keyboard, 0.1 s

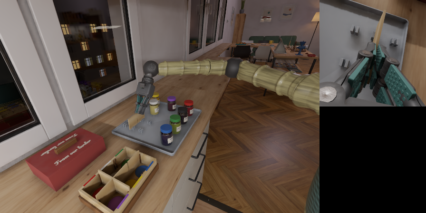R -121 386 702, -29 81 -50, -87 0 49, 3. Base. Camera 1363, -2 46 89, 100 4 0

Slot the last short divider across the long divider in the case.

> r8 s7 e1 x3
